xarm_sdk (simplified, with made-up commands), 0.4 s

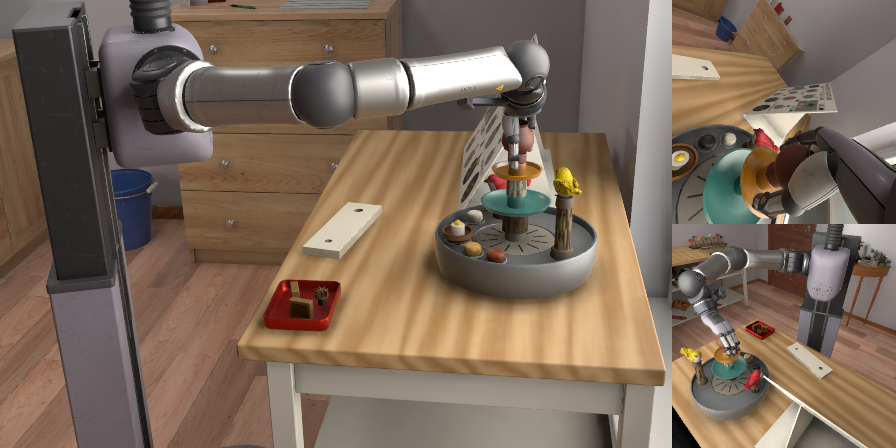R 596 -199 197, 4 5 -100, 35 94 6, 57, tips 13 4 104, 18 74 105, 4 74 105, -10 75 102. Base. Camera 111 -1516 672, 13 91 -39, 99 -16 -5
arm.set_servo_cartesian([596.3, -198.7, 197.3, 176.5, 1.0, 159.5])
arm.set_gripper_position(605)
arm.move_thumb(12.7, 4.0, 104.1)
arm.move_index(18.0, 73.8, 104.7)
arm.move_middle(3.7, 74.1, 105.1)
arm.move_ring(-10.3, 74.9, 101.9)
base.move(0.0, 0.0, 0.0)

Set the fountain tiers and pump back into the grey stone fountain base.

arm.set_servo_cartesian([595.6, -198.3, 226.7, 176.5, 1.0, 159.5])
arm.set_gripper_position(609)
arm.move_thumb(12.8, 3.6, 103.9)
arm.move_index(17.9, 74.0, 104.6)
arm.move_middle(3.8, 74.0, 104.9)
arm.move_ring(-10.2, 74.6, 102.3)
base.move(-0.2, 0.0, 0.0)
